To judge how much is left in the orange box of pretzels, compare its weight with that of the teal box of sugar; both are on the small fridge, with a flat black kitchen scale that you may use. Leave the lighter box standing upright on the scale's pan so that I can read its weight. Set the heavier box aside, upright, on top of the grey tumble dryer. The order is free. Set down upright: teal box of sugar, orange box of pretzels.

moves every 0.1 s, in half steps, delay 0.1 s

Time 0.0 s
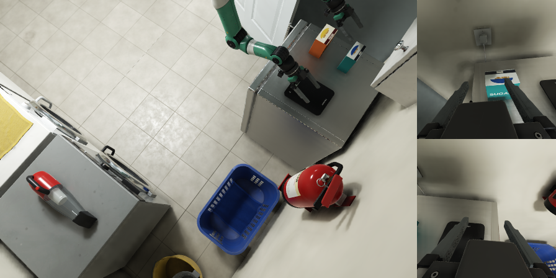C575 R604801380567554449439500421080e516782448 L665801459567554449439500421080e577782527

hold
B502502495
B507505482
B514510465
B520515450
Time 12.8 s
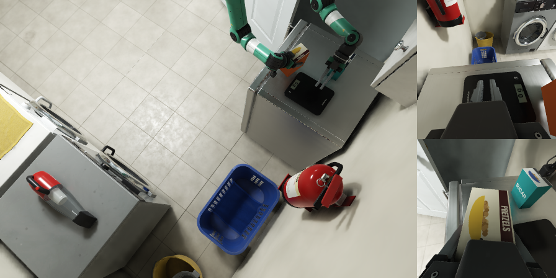C575 R594818438559567545560500420065e521784457 L616816396454567441421500561014e617772485

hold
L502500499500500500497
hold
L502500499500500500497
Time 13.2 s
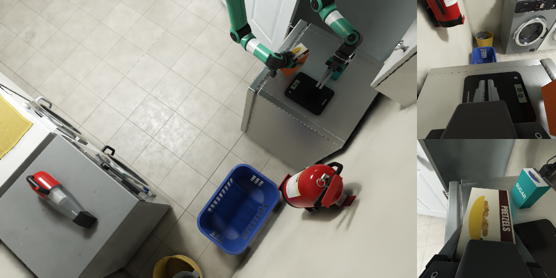C575 R594818438559567545560500420065e521784457 L616816396454567441421500561006e617772485

L501498502500500500540
L507496508500500500540
L517494517500500500540
L535488529500500500540
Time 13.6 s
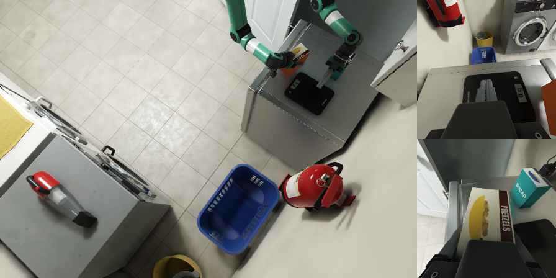C575 R594818438559567545560500420065e521784457 L617816396454567442421500561015e617772486

L549484543500502500540
L566478558500502500540
L577474571500502500529
L586472576
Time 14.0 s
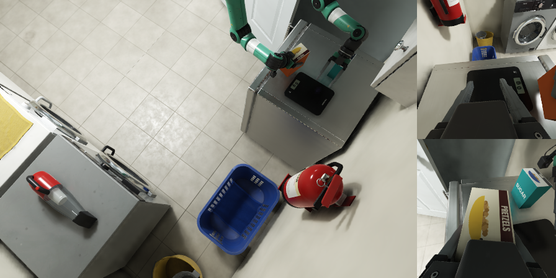C575 R594818438559567545560500420065e521784457 L625813403454567442421500562073e620773489

L587474579
L585484578
L579498574
L569526572
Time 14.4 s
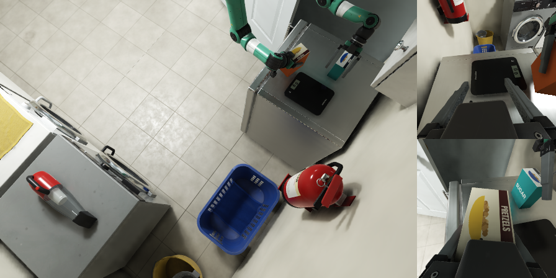C575 R594818438559567545560500420065e521784457 L636809414454567442422500562080e625773493

L561550566
L550564560
L542570552500500500497
L531564541
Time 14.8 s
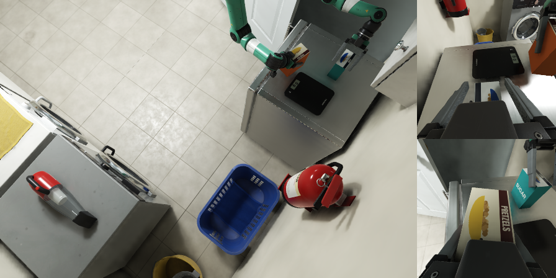C575 R594818438559567545560500420065e521784457 L648816425453567442422500562080e630772498

L522554528501500497497
L509542512501500497500
L499532498501500497497
L495522493
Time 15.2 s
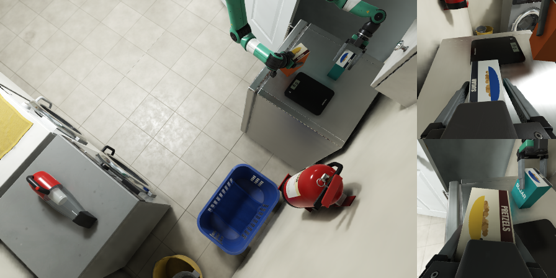C575 R594818438559567545560500420065e521784457 L651825429454567442422500562071e632772499

L495512493500500500497
hold
L499500498500500500497
hold
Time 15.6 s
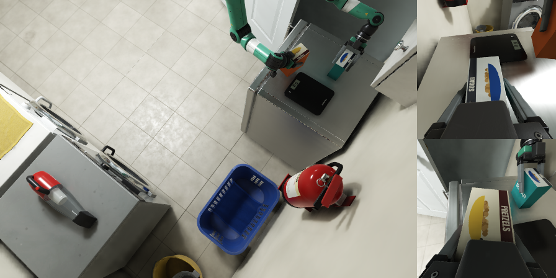C575 R594818438559567545560500420065e521784457 L650827428454567442422500562068e632771499

L500500500500500500497
hold
L500500500500500500497
hold
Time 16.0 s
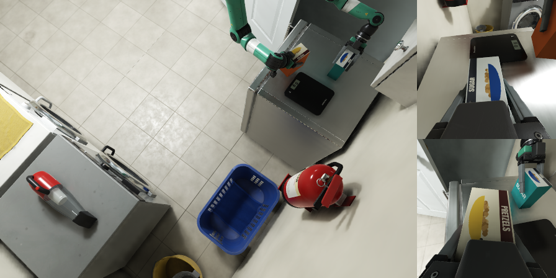C575 R594818438559567545560500420065e521784457 L650827428454567442422500562062e632771499

L500500500500500500497
hold
L500500500500500500497
hold
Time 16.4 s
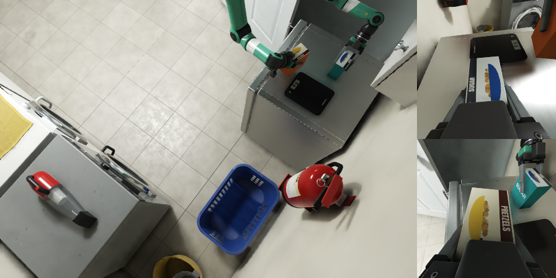C575 R594818438559567545560500420065e521784457 L650827428454567442422500562056e632771499

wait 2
L500488500
L499474498
R497498499 L494452491
L487438484
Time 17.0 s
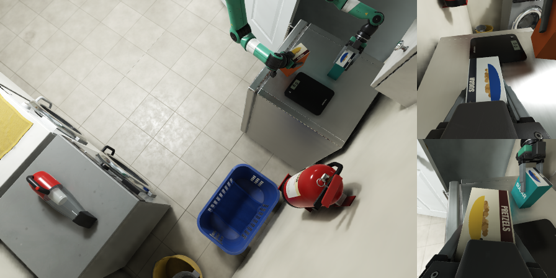C575 R594818438559567545560500420065e521784457 L650826429454567442422500562055e632772499

L468436468
L449446451
L430464433
L419482420
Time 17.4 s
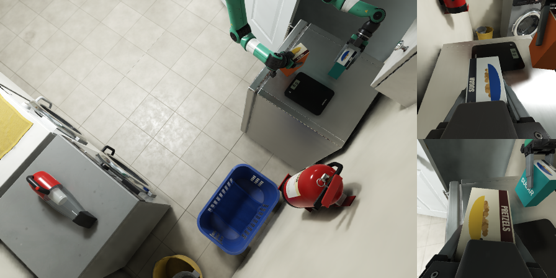C575 R594818438559567545560500420065e521784457 L646817425454567442422500562055e629773498

L410494413500498500500
L406500408
L403500407
L406502408
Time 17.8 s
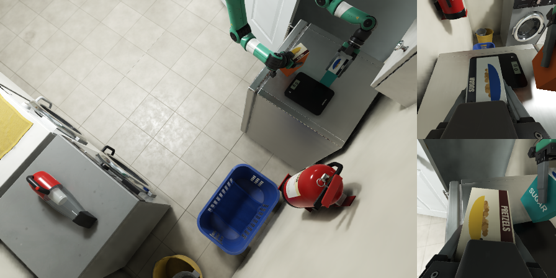C575 R594818438559567545560500420065e521784457 L631815410454567442421500562055e621774492

L415500415
L426500426
L443500443
L458500459
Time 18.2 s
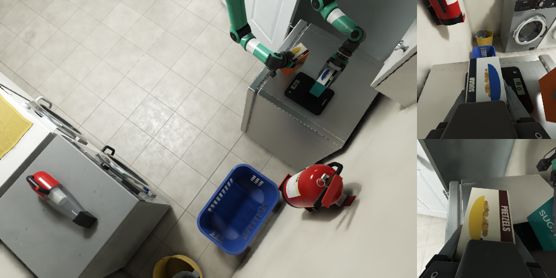C575 R594818438559567545560500420065e521784457 L619815398454567442421500562055e617772486

hold
L489498487
hold
hold
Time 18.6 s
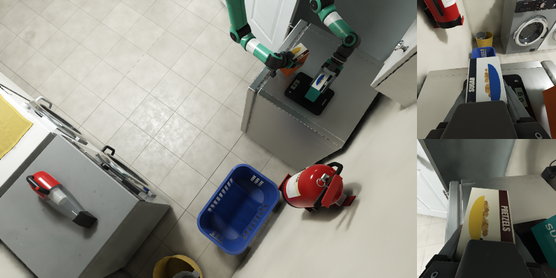C575 R594818438559567545560500420065e521784457 L613816393454567442421500562055e616771483

hold
hold
L500506500
L502514499
L500524500
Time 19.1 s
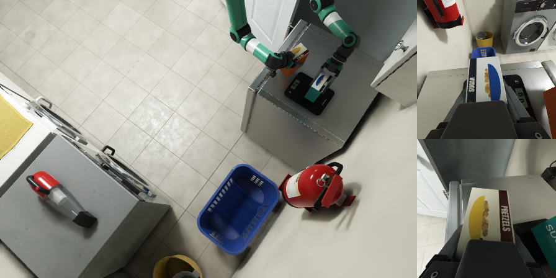C575 R594818438559567545560500420065e521784457 L613817393455567442421500562055e615771483

L502530499
L502530499
L500528500501500502508
hold
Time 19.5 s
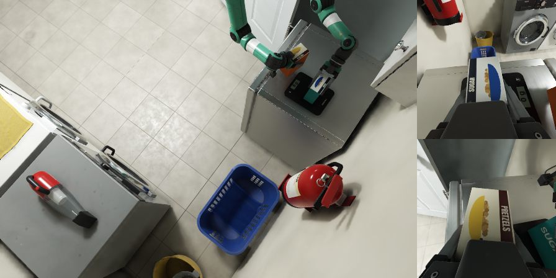C575 R594818438559567545560500420065e521784457 L613821393454567442421500562055e616770483

hold
L500504500500500500500
R500500500
hold
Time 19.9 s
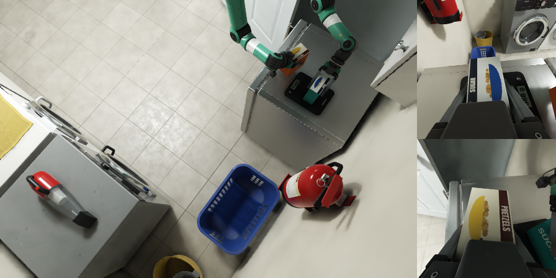C575 R594818438559567545560500420065e521784457 L613822393454567442421499562063e616770482

hold
hold
L500500500500500500497
hold
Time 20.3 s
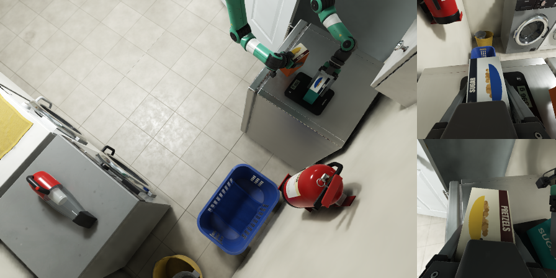C575 R594818438559567545560500420065e521784457 L613822393454567442421500562063e616770482

hold
hold
L502500499500500500497
hold
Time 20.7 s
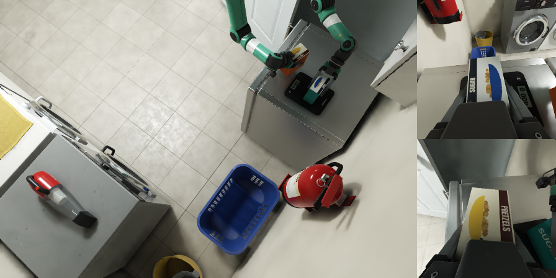C575 R594818438559567545560500420065e521784457 L613822393454567442421500562057e616770482

L502500499500500500497
hold
L500500500500500500497
hold
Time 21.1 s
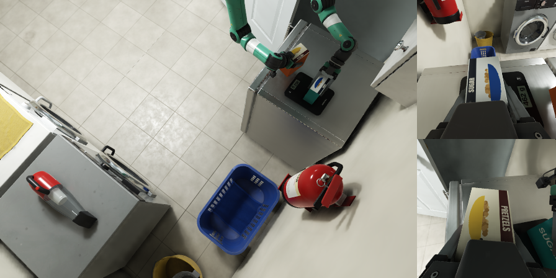C575 R594818438559567545560500420065e521784457 L613823393454567442421500562055e616770482

L501494502
L501482502499500498500
L508468510
L519452521
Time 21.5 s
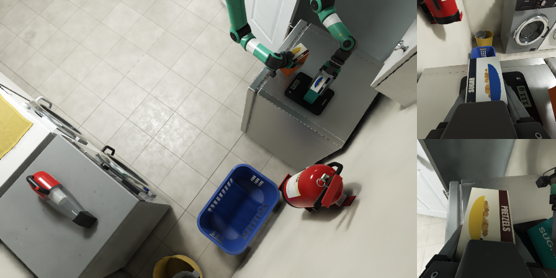C575 R594818438559567545560500420065e521784457 L613821393454567441421500562055e616771483

L533452541
L548464561
R504500494502502499500 L561478577
R511500485502504499500 L571490592
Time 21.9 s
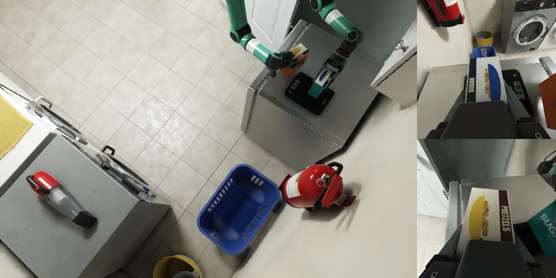C575 R594818438559567545560500420065e521784457 L620815401455567441421500561055e617774489

R522498468500508500500 L579496602
R533498448500510500500 L583498607
R546498426500514500500 L580500604
R559498406500518500500 L572500594
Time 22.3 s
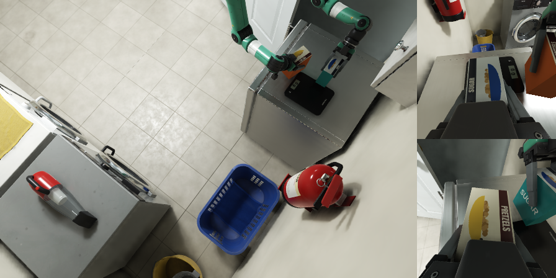C575 R597818433561567543557500418065e523783454 L630814415455567441421501561055e619776495

R567496392500522500500 L558500576
R572496383498524501500 L544498558
R572496383498524501500 L531498540
R567496392498522501500
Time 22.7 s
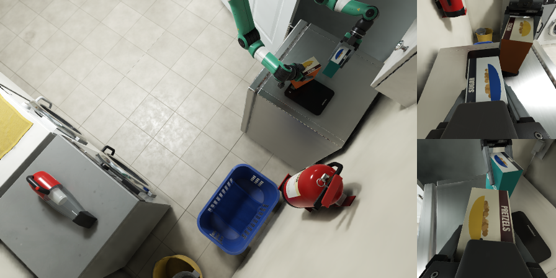C575 R609817415566566535547501412065e532776440 L640814427455567441421500562055e623777502

R558500406500520500500
R545506424500516500500
R532516444
R519530467497508499500
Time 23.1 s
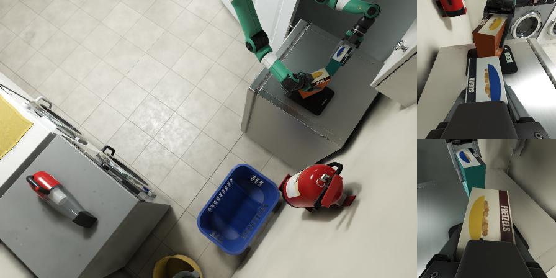C575 R616818403569566530539501408065e538769432 L641814429455567441421500562055e623777502

R510538483
R504538494498502501500
R501530497500500500508
hold
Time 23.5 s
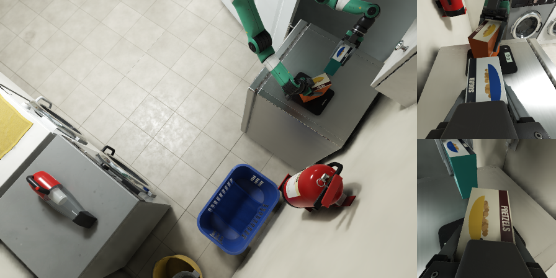C575 R618824400569566528537500407071e541764428 L641814429454567441421500562055e623777502

hold
R500504500
hold
hold
